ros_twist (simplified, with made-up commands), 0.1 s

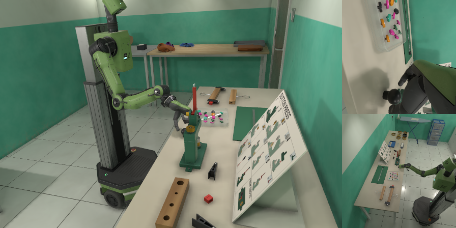R 669 -341 40, 31 -63 -71, 90 44 0, 32, tips 15 15 124, 15 79 126, 7 44 74, -10 40 66. Base. Camera 1089 -1273 574, -42 81 -41, 90 44 -6

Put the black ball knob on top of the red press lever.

twist: {linear: {x: 0.006, y: -0.008, z: -0.014}, angular: {x: 0.00, y: 0.00, z: 0.00}}
gripper: {position: 0.032}
thumb: {thumb_x: 0.000, thumb_y: 0.000, thumb_z: 0.000}
index: {index_x: 0.000, index_y: 0.000, index_z: 0.000}
middle: {middle_x: 0.000, middle_y: 0.000, middle_z: 0.000}
ring: {ring_x: 0.000, ring_y: 0.000, ring_z: 0.000}
cmd_vel: {linear: {x: 0.000, y: 0.000}, angular: {z: 0.00}}
